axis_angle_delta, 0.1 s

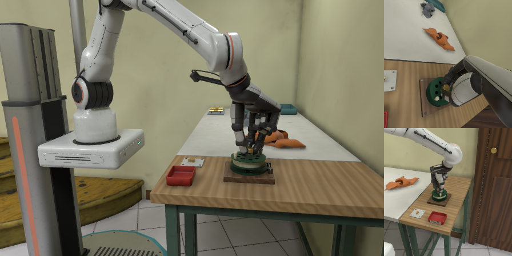R 611 -158 83, 1 -1 -100, 64 77 0, 14, tips 21 45 176, 34 80 178, 10 81 178, -15 61 79, -31 60 72. Base. Camera 564 -911 310, -15 96 -22, 99 15 -2

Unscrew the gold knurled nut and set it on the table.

position: -0.1 0.0 0.1; rotation: 0.02 0.02 1.00 23.5; gripper: 0.0; thumb: 0.0 2.4 -0.8; index: -0.2 -1.1 -0.4; middle: -0.1 -1.4 -0.7; ring: 0.0 0.0 0.0; little: 0.1 -0.1 0.1
base: 0.0 0.0 0.0
